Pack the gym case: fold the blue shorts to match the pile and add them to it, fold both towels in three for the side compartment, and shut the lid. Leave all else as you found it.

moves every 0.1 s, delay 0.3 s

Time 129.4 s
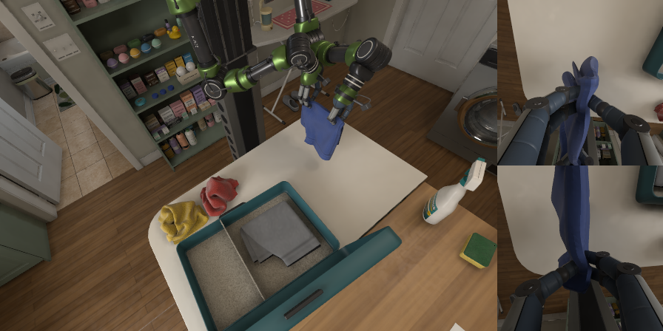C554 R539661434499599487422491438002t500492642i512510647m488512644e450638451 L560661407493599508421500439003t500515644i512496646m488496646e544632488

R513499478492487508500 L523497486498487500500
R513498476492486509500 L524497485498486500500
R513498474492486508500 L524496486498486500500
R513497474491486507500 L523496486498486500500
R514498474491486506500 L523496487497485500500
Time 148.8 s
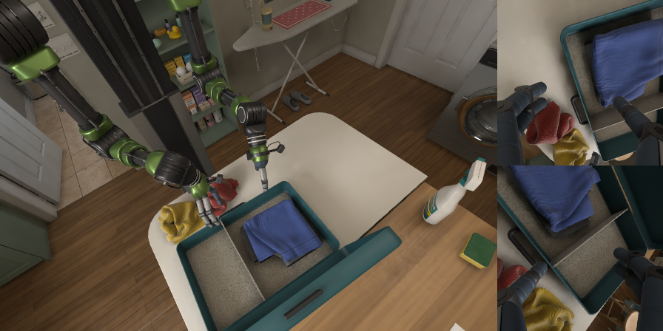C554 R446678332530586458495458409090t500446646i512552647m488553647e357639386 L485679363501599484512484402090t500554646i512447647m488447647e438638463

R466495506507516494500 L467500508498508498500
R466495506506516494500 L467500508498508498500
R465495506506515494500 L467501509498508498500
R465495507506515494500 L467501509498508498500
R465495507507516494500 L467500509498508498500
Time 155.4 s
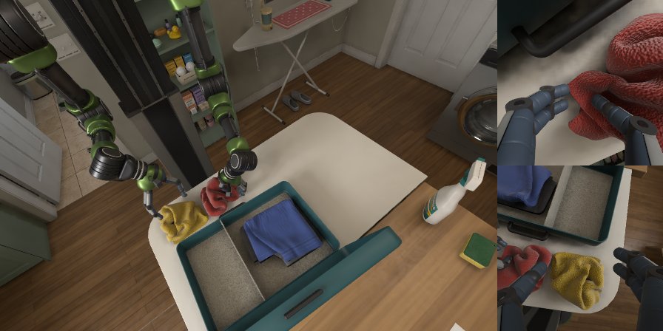C554 R410673338528588462437487424090t500446646i512552647m488553647e335632417 L455719373500600500401500510029t500524645i512477647m488477647e445639448

hold
hold
L500501500
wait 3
Lt500500499
L499500501
hold
hold
L500500501
L500501501500500504500
L500502501500500508500
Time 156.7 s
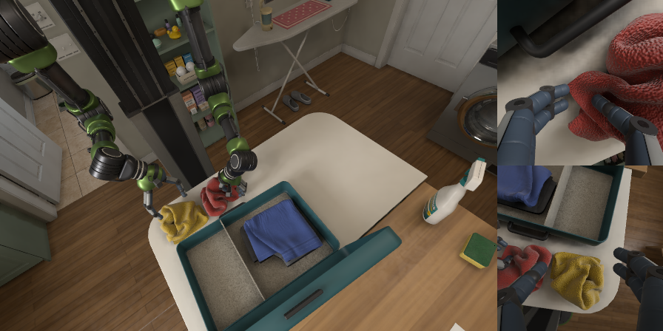C554 R410673338528588462437487424090t500446646i512552647m488553647e335632417 L455719372500600500401500510030t500524645i512477647m488477647e445639448

L501502500501500512500
L501503500501500512500
hold
L500501501500500504500t500501501
R499500501 Li500499500
hold
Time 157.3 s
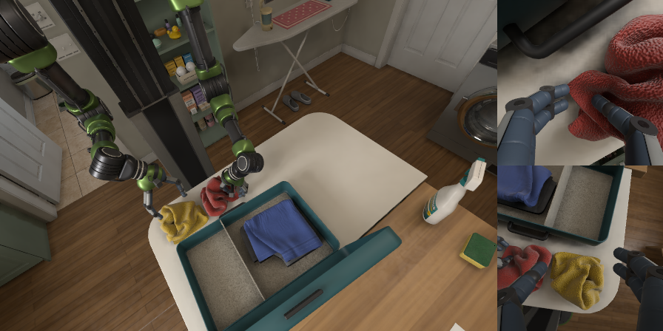C554 R410673338528588462437487424090t500446646i512552647m488553647e335632417 L456720372486599501402486510030t500524645i512478646m488477647e448638444

Li500498500
Lt500495500i500503501m500504500
Lt500494500m500505500
Li500504501m500505500
L499501501t500494500i500505500m500505500
Lt500494500i500505500m500505500
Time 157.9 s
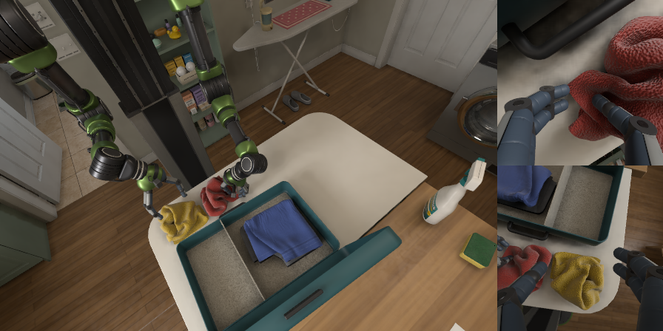C554 R410673338528588462437487424090t500446646i512552647m488553647e335632417 L456720372484599501402484510027t500523646i512479646m488478647e448638443

Lt500494500i500505500m500505500
Lt500494499i500504500m500505500
Lt500494499i500504500m500505500
Lt500494500i500504500m500505500
Lt500495500i500504500m500505500
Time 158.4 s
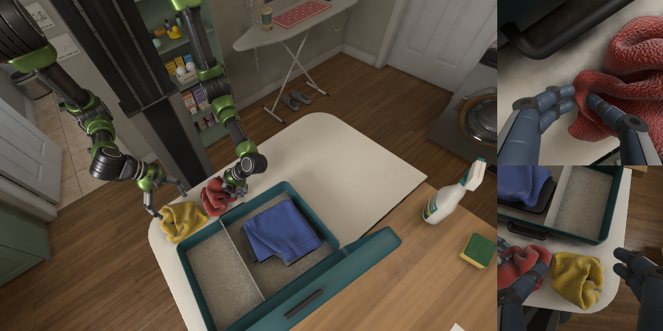C554 R410673338528588462437487424090t500446646i512552647m488553647e335632417 L455720372484599501402484510011t500514646i512486646m488486647e448638443

Lt500495500i500504500m500505500
L499501501t500494500i500505500m500505500
Lt500494500i500505500m500506500
Lt500498499i500506500m500507499
Li500506500m500508499
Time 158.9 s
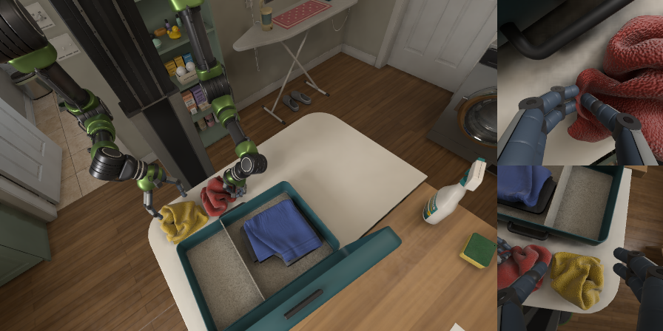C554 R410673338528588462437487424090t500446646i512552647m488553647e335632417 L455721372485599501402484510000t500508647i512491647m488492648e448638443

L500501501i500507499
Lt500496498i500505499m500504498
Lt500482492i500511495m500512494
L499500501t500470483i500519489m500521487
Lt500463475i500526483m500529482
Li500526484
L499501501
Lt500467477
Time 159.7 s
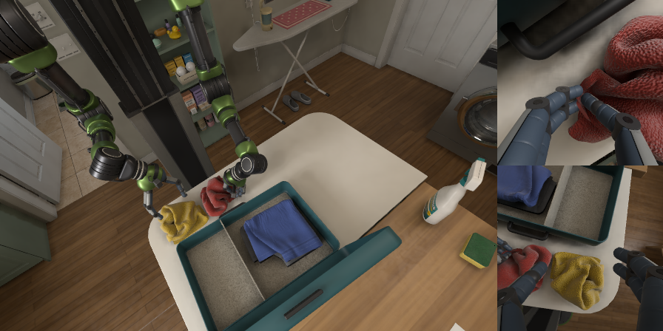C554 R410673338528588462437487424090t500446646i512552647m488553647e335632417 L455721372485599501402484510000t500507646i512496646m488496647e448638443

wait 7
L499494502500499499500
L498487504500497497500
L498476506499494494500
L497467507499492492500
L497460508498490491500
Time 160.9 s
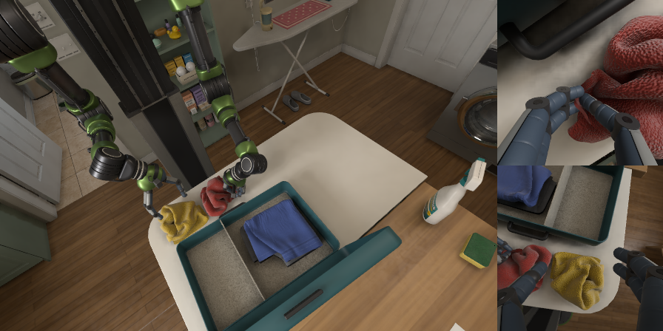C554 R410673338528588462437487424090t500446646i512552647m488553647e335632417 L455720372485599502402485509000t500507645i512496646m488497647e447638445

L497457508498488490500
L500458507498486491500
L502460505497484493500
L504463503497483496500m500526484
L504465503496482498500
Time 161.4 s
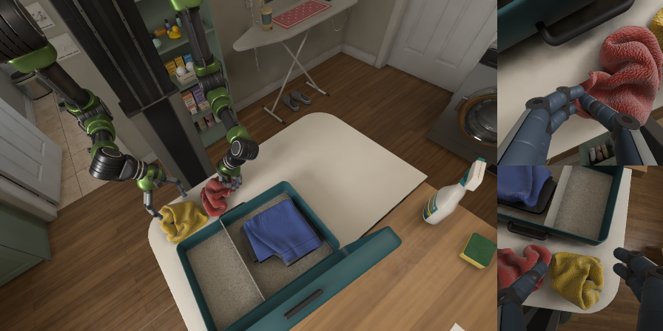C554 R410673338528588462437487424090t500446646i512552647m488553647e335632417 L455704375498600498400498495000t500507645i512497646m488497647e441639458

L506468502496482499500
L506469502495481499500
L507471502496481499500
L507471502496481499500
L508472501496482499500m500526484
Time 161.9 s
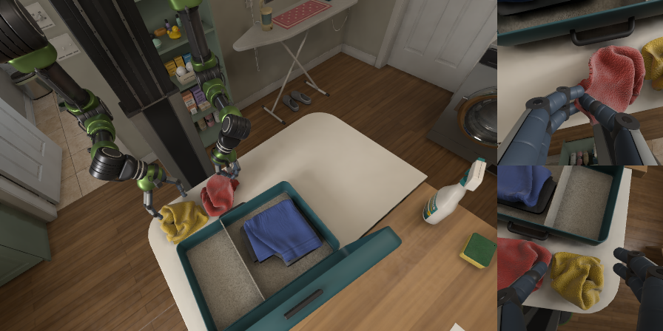C554 R410673338528588462437487424090t500446646i512552647m488553647e335632417 L457687376505600492406502466000t500507645i512497646m488497647e438638466

L508472501495482499500
L508471501495481499500
L507471502495481499500
L507470502496481500500t500468478
L507470502496481501500
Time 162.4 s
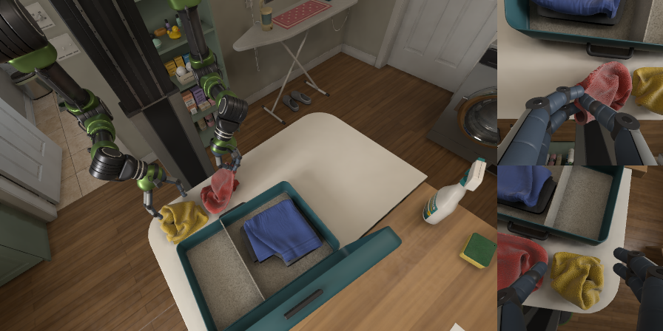C554 R410673338528588462437487424090t500446646i512552647m488553647e335632417 L461676376508599488417500444000t500506645i512497646m488497646e435637471

L507470502496481501500
L508470502495481501500
L507470501495482501500
L507470501495482502500
L507470502495481502500
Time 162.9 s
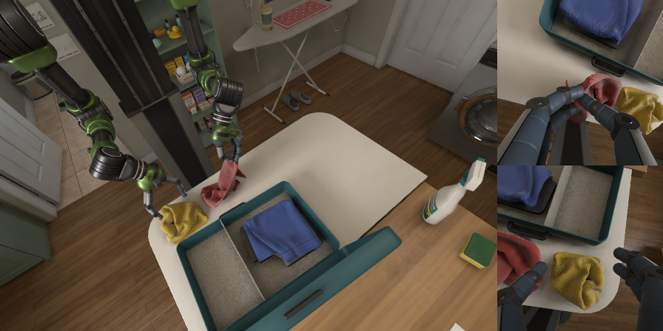C554 R410673338528588462437487424090t500446646i512552647m488553647e335632417 L464663377511598484437495422000t500506645i512497646m488497646e434636473

L508470502495481502500i500524485
L507473502496483501500
L506476501497485501500
L504481501497488500500
L503486501498491500500
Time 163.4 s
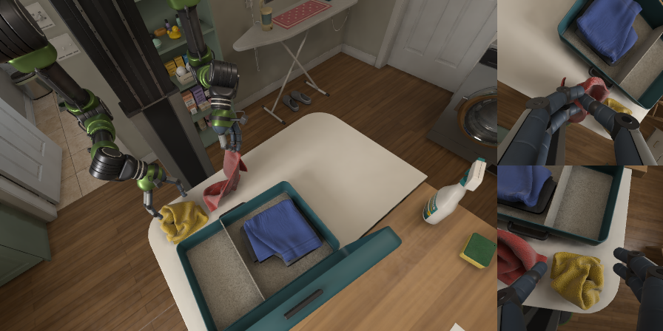C554 R410673338528588462437487424090t500446646i512552647m488553647e335632417 L468648377514597480464486408000t500506645i512497646m488497646e434636474

L502492501499495500500
hold
hold
hold
hold
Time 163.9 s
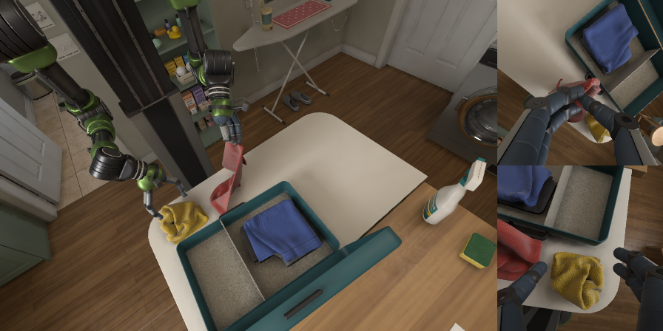C554 R410673338528588462437487424090t500446646i512552647m488553647e335632417 L469643377515597480476484404000t500505645i512497646m488497646e435637473

hold
hold
hold
hold
hold
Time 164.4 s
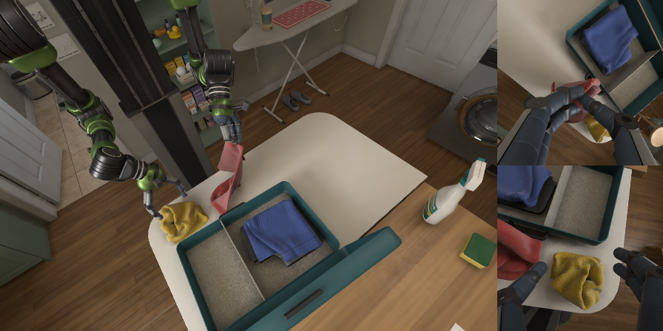C554 R410673338528588462437487424090t500446646i512552647m488553647e335632417 L469643377515597480476484404000t500505645i512497646m488497646e435637473

hold
hold
hold
hold
hold
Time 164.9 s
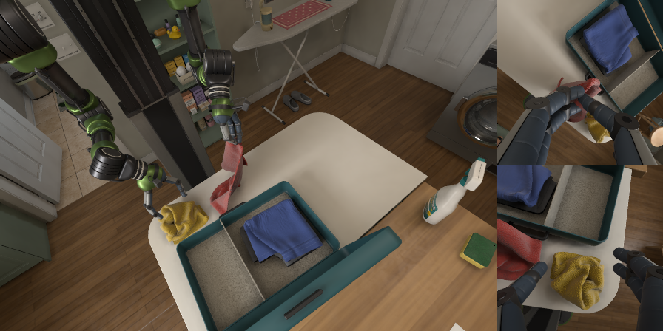C554 R410673338528588462437487424090t500446646i512552647m488553647e335632417 L469643377515597480476484404000t500505645i512497646m488497646e435637473

hold
hold
hold
hold
hold
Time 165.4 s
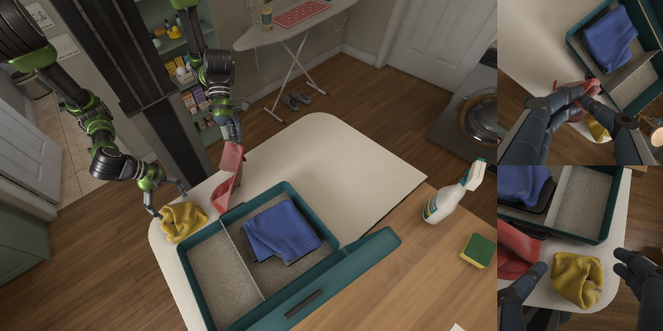C554 R410673338528588462437487424090t500446646i512552647m488553647e335632417 L469643377515597480476484404000t500505645i512497646m488497646e435637473

hold
hold
hold
hold
hold
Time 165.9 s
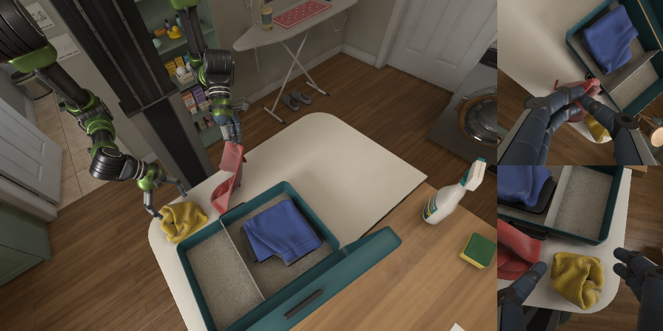C554 R410673338528588462437487424090t500446646i512552647m488553647e335632417 L469643377515597480476484404000t500505645i512497646m488497646e435637473

hold
hold
hold
hold
hold
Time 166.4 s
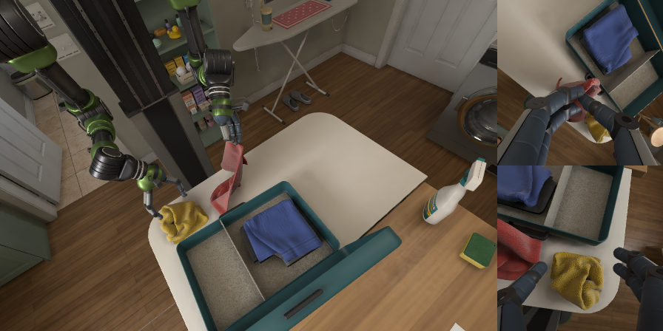C554 R410673338528588462437487424090t500446646i512552647m488553647e335632417 L469643377515597480476484404000t500505645i512497646m488497646e435637473

hold
hold
hold
hold
hold
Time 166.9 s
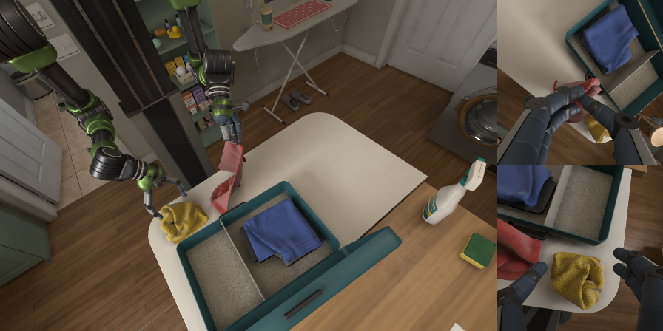C554 R410673338528588462437487424090t500446646i512552647m488553647e335632417 L469643377515597480476484404000t500505645i512497646m488497646e435637473

B500505500
B500513500
B500522500
R503499503500500500500 B500530500
B500538500
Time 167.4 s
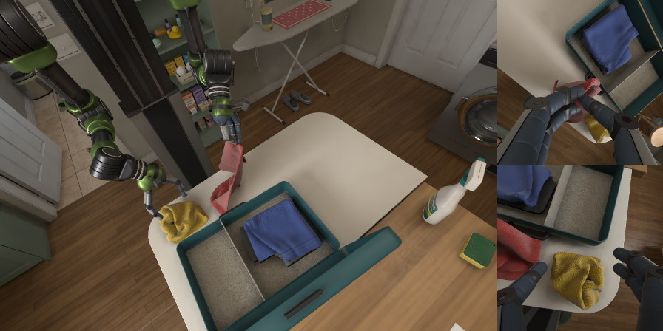C554 R410673339528588463437488424090t500446646i512552647m488553647e337632418 L470643378516597480476484404000t500505645i512497646m488497646e436637474

B500545500
L501499502 B500551500
B500556500
B500561500
B500564501
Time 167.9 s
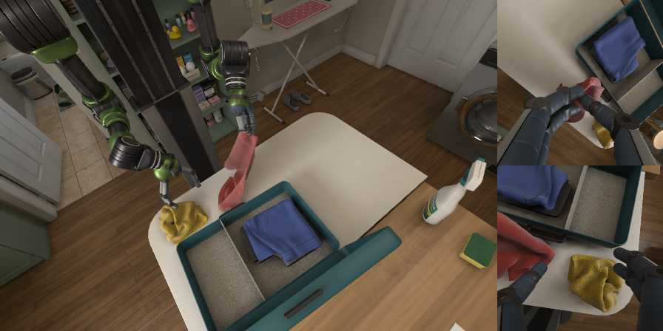C554 R428673352528588463437488424090t500446646i512552647m488553647e354632431 L488643391516597480476484404000t500505645i512497646m488497646e453637487

B500567501
B500568500
B500568500
B500566500
B500564500
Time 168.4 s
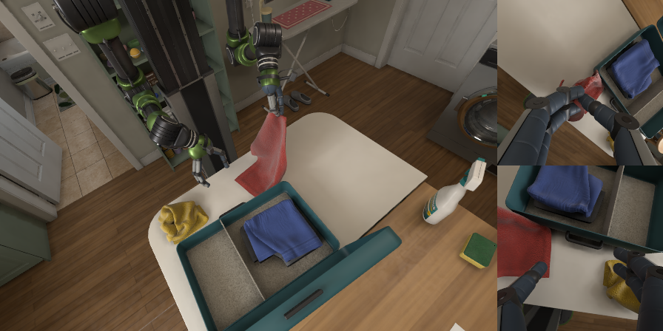C554 R452673370528588463437488423090t500446646i512552647m488553647e381632451 L512643410516597480476484404000t500505645i512497646m488497646e480637507

B500561500
B500557500
B500551500
B500545500
B500538501
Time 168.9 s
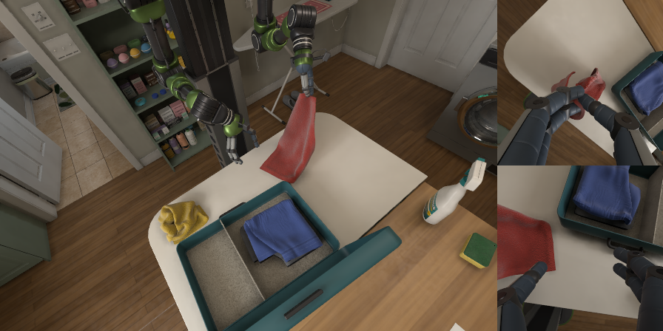C554 R482673393528588463437488424090t500446646i512552647m488553647e408632471 L542643433515597480476484404000t500505645i512497646m488497646e507637527

B500530501
B500522500
B500513500
hold
hold
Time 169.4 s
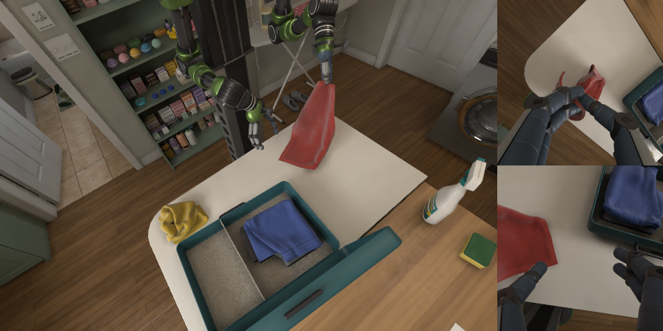C554 R497673404528588463437487423090t500446646i512552647m488553647e423632483 L557643444515597480476483404000t500505645i512497646m488497646e522637539

B500500500
hold
hold
L503497500
L505493496499499500500
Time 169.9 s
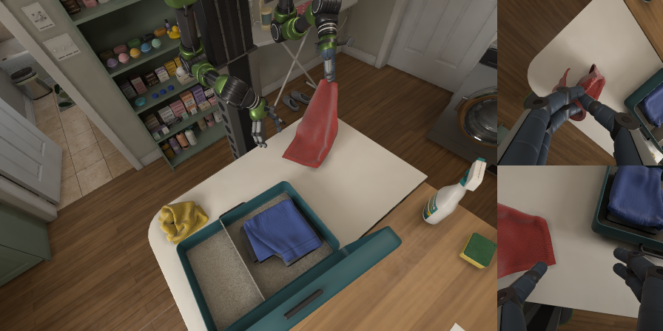C554 R498673405528588463437488423090t500446646i512552647m488553647e424632483 L557643444516597480476484404000t500505645i512497646m488497646e523637540

L507487490498499499500
L508482486498499499500
L510478482498499498500
L512475480497499498500
L513473479497498498500
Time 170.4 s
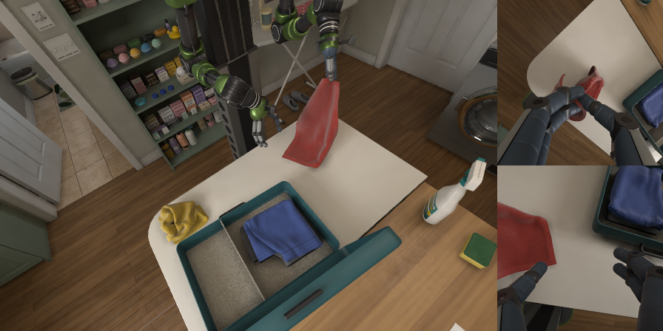C554 R498673405528588463437488423090t500446646i512552647m488553647e424632484 L560640442516596479477483404000t500505645i512497646m488497646e525638535

L514472479497498498500
L514472479497498498500
L514473479496499498500
L514473480496499498500
L513473480496499498500
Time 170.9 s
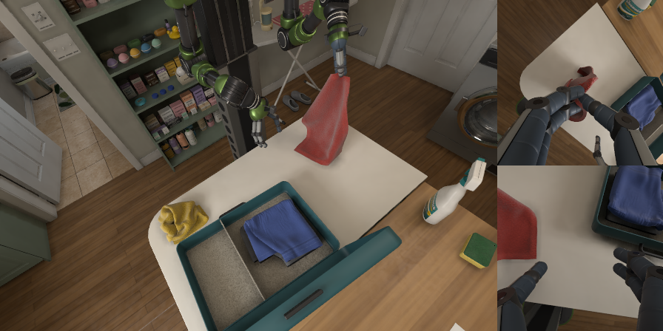C554 R498673405528588463437488423090t500446646i512552647m488553647e424632484 L566628432520595475479479405000t500505645i512497646m488497646e532639519

L513472480497498498500
L514473479497498499500
L514473479497498499500
L514473480497498498500
L512474482497499498500
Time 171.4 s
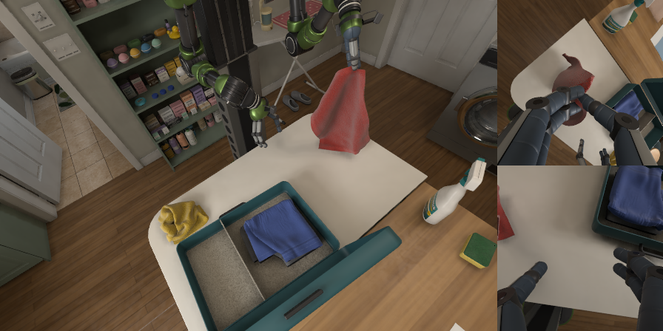C554 R498673405528588463437488423090t500446646i512552647m488553647e424632484 L571617423522593471480475405000t500505645i512497646m488497646e540637503

L510477484497499498500
L508482488497499499500
L506487492498499499500
L503492496
hold
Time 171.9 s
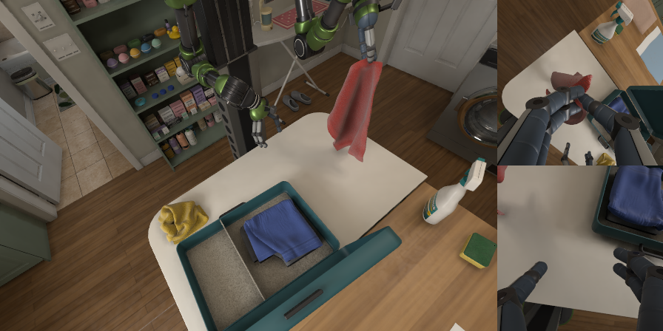C554 R498673405528588463437488423090t500446646i512552647m488553647e424632484 L577606414525591467481471406000t500505644i512497646m488497646e546632490

hold
hold
hold
hold
hold
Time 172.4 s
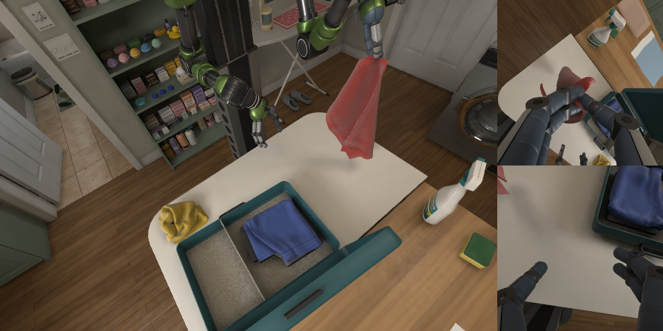C554 R498673405528588463437488423090t500446646i512552647m488553647e424632484 L578604412525591466482470406000t500505644i512497646m488497646e547631488

hold
L499499502
hold
hold
L499499501
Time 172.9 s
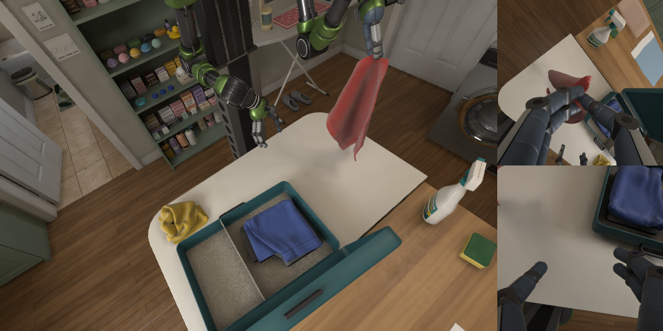C554 R498673405528588463437488423090t500446646i512552647m488553647e424632484 L578604412525591466482470406000t500505644i512497646m488497646e547631489

hold
hold
hold
hold
hold
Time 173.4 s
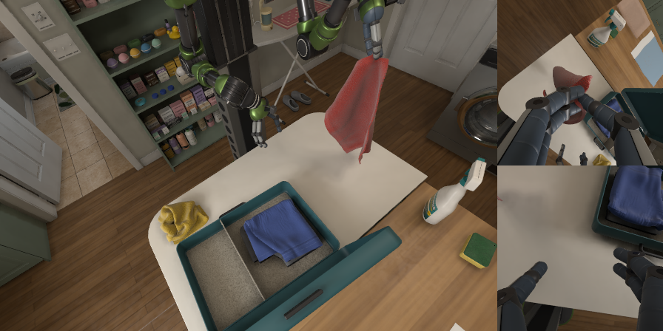C554 R498673405528588463437488423090t500446646i512552647m488553647e424632484 L578604412525591466482470406000t500505644i512497646m488497646e547631488

hold
hold
hold
hold
hold
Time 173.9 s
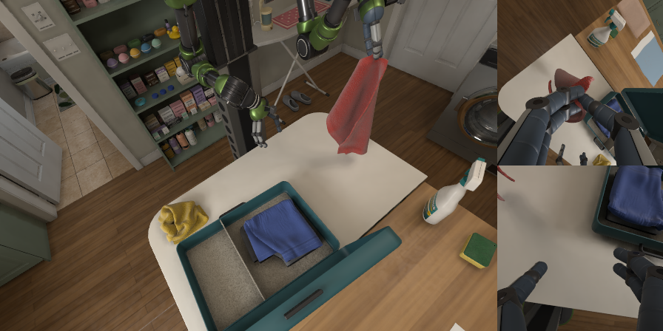C554 R498673405528588463437488423090t500446646i512552647m488553647e424632484 L578604412525591466482470406000t500505644i512497646m488497646e547631488

hold
hold
hold
hold
hold
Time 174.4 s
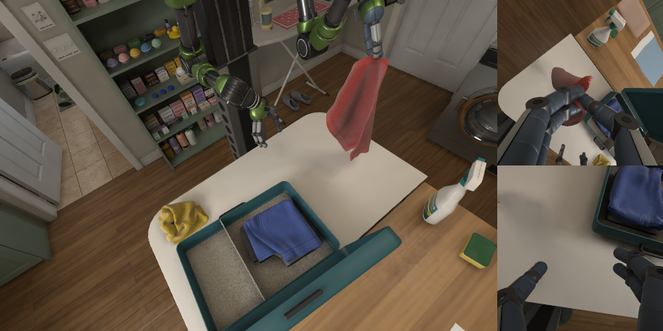C554 R498673405528588463437488423090t500446646i512552647m488553647e424632484 L578604412525591466482470406000t500505644i512497646m488497646e547631488

hold
hold
hold
hold
hold
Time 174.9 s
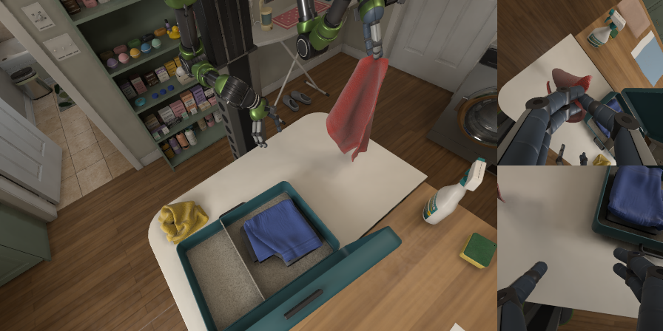C554 R498673405528588463437488423090t500446646i512552647m488553647e424632484 L578604412525591466482470406000t500505644i512497646m488497646e547631488

hold
hold
hold
hold
hold
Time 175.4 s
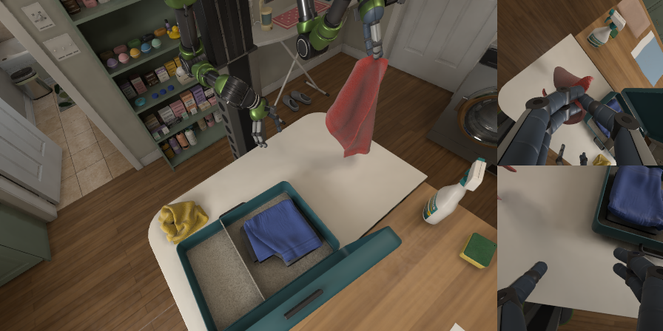C554 R498673405528588463437488423090t500446646i512552647m488553647e424632484 L578604412525591466482470406000t500505644i512497646m488497646e547631488

hold
hold
hold
hold
hold
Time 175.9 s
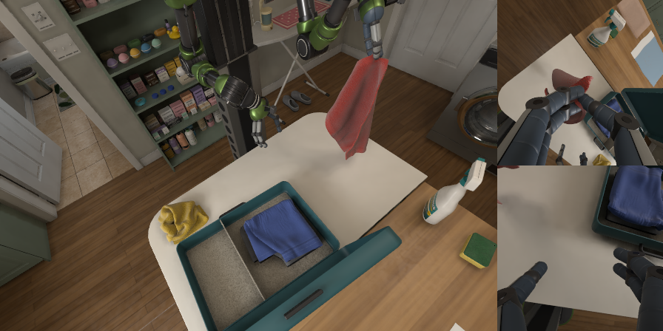C554 R498673405528588463437488423090t500446646i512552647m488553647e424632484 L578604412525591466482470406000t500505644i512497646m488497646e547631488

hold
hold
hold
hold
hold
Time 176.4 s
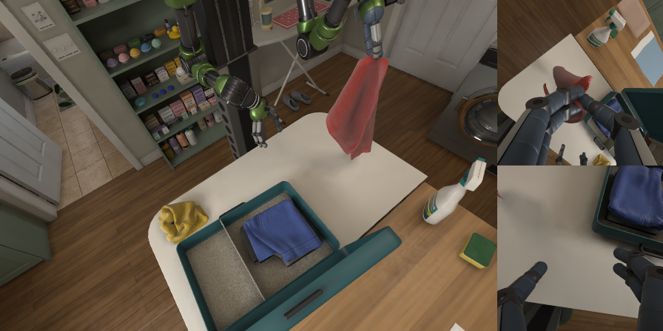C554 R498673405528588463437488423090t500446646i512552647m488553647e424632484 L578604412525591466482470406000t500505644i512497646m488497646e547631488

hold
hold
hold
hold
hold
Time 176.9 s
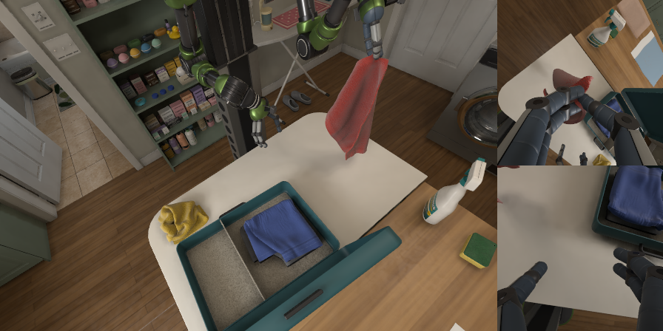C554 R498673405528588463437488423090t500446646i512552647m488553647e424632484 L578604412525591466482470406000t500505644i512497646m488497646e547631488

hold
hold
hold
hold
hold
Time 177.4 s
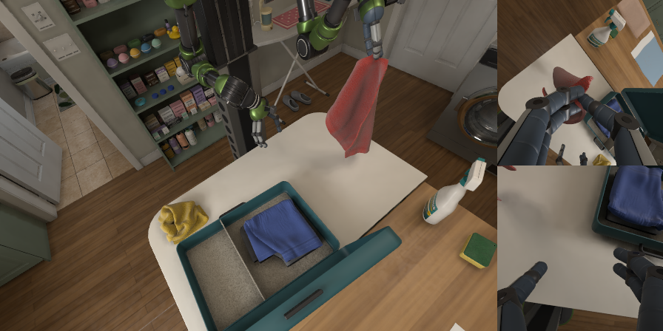C554 R498673405528588463437488423090t500446646i512552647m488553647e424632484 L578604412525591466482470406000t500505644i512497646m488497646e547631488

hold
hold
hold
hold
hold
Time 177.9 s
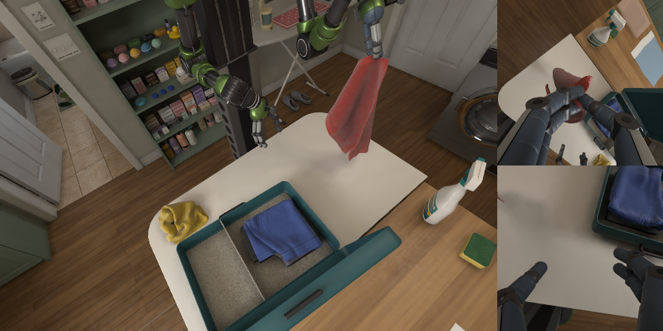C554 R498673405528588463437488423090t500446646i512552647m488553647e424632484 L578604412525591466482470406000t500505644i512497646m488497646e547631488

hold
hold
hold
hold
hold
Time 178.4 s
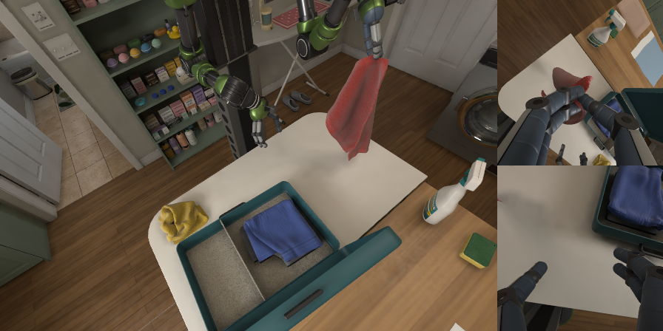C554 R498673405528588463437488423090t500446646i512552647m488553647e424632484 L578604412525591466482470406000t500505644i512497646m488497646e547631488

hold
hold
hold
hold
hold
